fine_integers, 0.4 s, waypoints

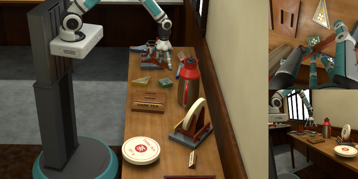R 537 242 993, -3 -8 -100, 46 89 -8, 4, tips 0 -9 146, 89 -29 145, 6 8 147, -6 8 146, -97 -31 142. Base. Camera 1030 -1962 2203, -25 81 -53, 96 29 0
53664,24221,99293,-7378,-30434,1248,402,0,-950,14627,8915,-2945,14529,580,830,14651,-614,841,14637,-9683,-3146,14206,0,0,0

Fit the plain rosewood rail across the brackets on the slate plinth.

53236,38026,104224,-12898,-28213,681,1170,0,1350,13027,8877,-2942,14545,-620,-1470,12851,683,-966,13134,-10003,-3254,14020,-3,1,-1
